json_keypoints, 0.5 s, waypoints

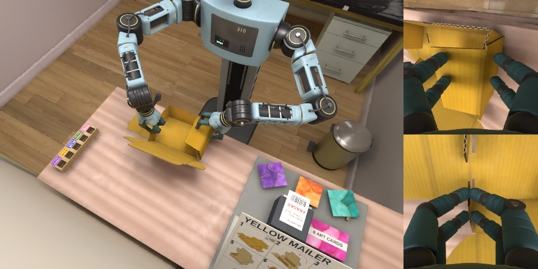R 548 -138 77, -5 -1 -100, -6 100 0, 0, tips 19 -8 129, 19 5 128, -19 7 130, -19 -8 130. L 457 61 85, 4 -52 -85, -7 85 -53, 58, tips 19 37 131, 19 -37 131, -19 -37 131, -19 37 131. Base. Camera 888 258 911, -42 -22 -88, -46 89 0
{"right": {"points": [554.2, -137.1, 196.3, 548.4, -147.8, 76.5, 547.2, -127.8, 76.5], "thumb": [18.6, -7.6, 129.2], "index": [18.6, 5.0, 128.3], "middle": [-18.6, 6.8, 129.5], "ring": [-18.6, -8.0, 129.8]}, "left": {"points": [452.0, 123.5, 187.2, 454.1, 93.7, 64.7, 459.3, 27.5, 105.7], "thumb": [18.7, 37.1, 131.1], "index": [18.6, -37.1, 130.8], "middle": [-18.6, -37.3, 131.0], "ring": [-18.6, 36.8, 130.9]}, "base": [0.0, 0.0, 0.000]}

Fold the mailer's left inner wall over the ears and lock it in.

{"right": {"points": [522.3, -136.9, 184.5, 516.4, -148.2, 64.7, 515.1, -127.2, 64.6], "thumb": [18.6, -9.4, 130.1], "index": [18.6, 7.3, 129.1], "middle": [-18.6, 6.1, 129.4], "ring": [-18.6, -6.8, 129.7]}, "left": {"points": [453.9, 108.9, 189.6, 454.9, 93.0, 64.4, 459.7, 22.3, 98.0], "thumb": [18.7, 36.7, 131.1], "index": [18.6, -36.9, 131.1], "middle": [-18.6, -37.0, 131.2], "ring": [-18.6, 37.1, 131.0]}, "base": [0.0, 0.1, 0.000]}
